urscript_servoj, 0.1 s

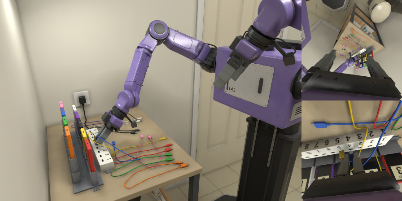R joints 127 28 17 100 -128 -27 118, 640 -287 853, 67 -5 -74, 8 100 0, 15. L joints 153 61 68 128 -20 -82 18, 348 98 1159, 17 -48 -86, 94 34 0, 94. Torso joints 707. Base. Camera 835 520 1343, -45 -81 -37, -87 50 -3
servoj([2.2084, 0.4935, 0.2930, 1.7527, -2.2253, -0.4797, 2.0530]) # right
rq_move(214) # right
servoj([2.6667, 1.0568, 1.1866, 2.2360, -0.3550, -1.4233, 0.3182]) # left
rq_move(0) # left
set_torso([0.707])
set_base([0.000, 0.000, 0.0000])

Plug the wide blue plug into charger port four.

servoj([2.1828, 0.5174, 0.3158, 1.7541, -2.2755, -0.5124, 2.0781]) # right
rq_move(255) # right
set_base([0.000, 0.000, -0.0002])
